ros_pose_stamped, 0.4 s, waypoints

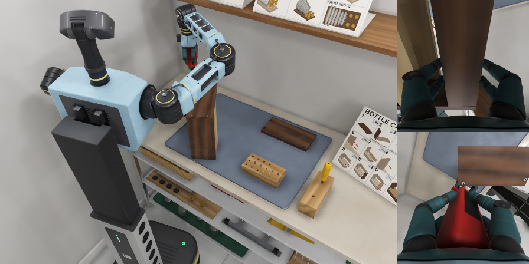R 523 -116 433, 1 0 -100, -96 -29 -1, 16, tips 20 -17 128, 19 16 129, -19 18 129, -19 -18 130. L 506 -114 174, 26 -96 0, 96 26 0, 62, tips 19 38 130, 19 -41 131, -19 -41 131, -19 38 131. Base. Camera -673 -710 1291, 63 32 -71, 38 -92 -8
right_pose: {position: {x: 0.5226, y: -0.1159, z: 0.4326}, orientation: {x: -0.802, y: 0.598, z: -0.004, w: 0.004}}
right_gripper: {position: 0.0164}
right_thumb: {thumb_x: 0.0196, thumb_y: -0.0169, thumb_z: 0.1285}
right_index: {index_x: 0.0186, index_y: 0.0157, index_z: 0.1288}
right_middle: {middle_x: -0.0186, middle_y: 0.0176, middle_z: 0.1295}
right_ring: {ring_x: -0.0186, ring_y: -0.0179, ring_z: 0.1297}
left_pose: {position: {x: 0.5064, y: -0.1138, z: 0.1739}, orientation: {x: 0.429, y: 0.562, z: -0.428, w: 0.563}}
left_gripper: {position: 0.0624}
left_thumb: {thumb_x: 0.0186, thumb_y: 0.0380, thumb_z: 0.1305}
left_index: {index_x: 0.0186, index_y: -0.0406, index_z: 0.1311}
left_middle: {middle_x: -0.0186, middle_y: -0.0405, middle_z: 0.1312}
left_ring: {ring_x: -0.0186, ring_y: 0.0382, ring_z: 0.1311}
base: {forward: 0.0000, left: 0.0000, turn_left: 0.000}

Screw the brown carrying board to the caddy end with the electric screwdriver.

right_pose: {position: {x: 0.5241, y: -0.1172, z: 0.4201}, orientation: {x: -0.790, y: 0.614, z: -0.005, w: 0.002}}
right_gripper: {position: 0.0013}
right_thumb: {thumb_x: 0.0188, thumb_y: 0.0140, thumb_z: 0.1095}
right_index: {index_x: 0.0186, index_y: -0.0268, index_z: 0.0952}
right_middle: {middle_x: -0.0186, middle_y: -0.0276, middle_z: 0.0944}
right_ring: {ring_x: -0.0186, ring_y: 0.0269, ring_z: 0.0947}
left_pose: {position: {x: 0.5070, y: -0.1145, z: 0.1741}, orientation: {x: 0.423, y: 0.567, z: -0.423, w: 0.567}}
left_gripper: {position: 0.0479}
left_thumb: {thumb_x: 0.0185, thumb_y: -0.0010, thumb_z: 0.1170}
left_index: {index_x: 0.0186, index_y: 0.0169, index_z: 0.1041}
left_middle: {middle_x: -0.0186, middle_y: 0.0168, middle_z: 0.1051}
left_ring: {ring_x: -0.0186, ring_y: -0.0179, ring_z: 0.1033}
